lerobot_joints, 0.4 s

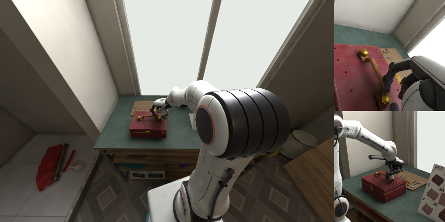R joints 9 1 124 36 31 -72, 584 7 121, 3 3 -100, 94 34 4, 0, tips 9 51 154, 40 81 157, 9 64 99, -14 59 88, -31 57 80. Torso joints 496. Base. Camera 21 131 709, 70 -22 -68, -30 -95 0
{"j1.pos": 9.3, "j2.pos": 0.7, "j3.pos": 124.0, "j4.pos": 36.4, "j5.pos": 31.5, "j6.pos": -72.3, "grip.pos": 0, "thumb_x.pos": 8.7, "thumb_y.pos": 50.8, "thumb_z.pos": 154.3, "index_x.pos": 40.1, "index_y.pos": 81.2, "index_z.pos": 156.5, "middle_x.pos": 8.8, "middle_y.pos": 63.5, "middle_z.pos": 99.3, "ring_x.pos": -14.2, "ring_y.pos": 58.8, "ring_z.pos": 88.2, "little_x.pos": -30.9, "little_y.pos": 57.5, "little_z.pos": 79.8, "t1.pos": 495.8, "forward.pos": 0.0, "left.pos": 0.0, "turn_left.pos": 0.0}

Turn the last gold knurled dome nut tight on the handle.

{"j1.pos": 9.2, "j2.pos": 0.7, "j3.pos": 124.2, "j4.pos": 36.5, "j5.pos": 31.4, "j6.pos": -72.5, "grip.pos": 0, "thumb_x.pos": 16.5, "thumb_y.pos": 56.2, "thumb_z.pos": 153.0, "index_x.pos": 34.7, "index_y.pos": 75.6, "index_z.pos": 155.1, "middle_x.pos": 8.8, "middle_y.pos": 63.5, "middle_z.pos": 98.9, "ring_x.pos": -14.3, "ring_y.pos": 58.6, "ring_z.pos": 87.7, "little_x.pos": -30.5, "little_y.pos": 57.5, "little_z.pos": 79.9, "t1.pos": 495.7, "forward.pos": -0.1, "left.pos": 0.1, "turn_left.pos": 0.0}
